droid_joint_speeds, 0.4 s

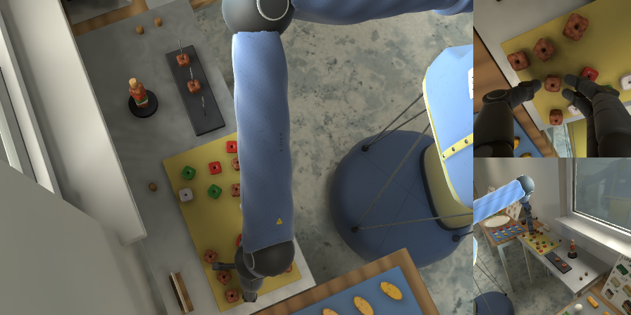R joints 109 -6 -117 94 -60 16 -70, 668 238 41, 0 0 -100, -19 -98 0, 39, tips 0 -32 177, 15 30 178, -15 30 178. Torso joints 623. Base. Camera 717 324 1342, -4 -28 -96, -99 15 0

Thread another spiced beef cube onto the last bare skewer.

[-0.02, 0.00, -0.01, -0.01, 0.01, -0.02, 0.00, 0.74, 0.000, 0.000, 0.000, 0.000, 0.000, 0.000, 0.000, 0.000, 0.000, 0.000, 0.000, 0.000, 0.000]
